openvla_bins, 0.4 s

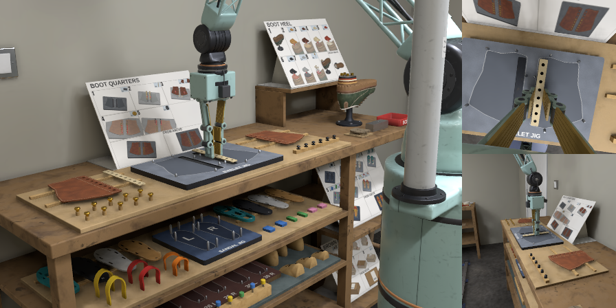R -54 -15 1685, 1 96 27, 72 -20 67, 21. Camera 477, -2 -97 -26

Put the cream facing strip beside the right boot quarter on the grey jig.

129 131 127 129 128 128 22
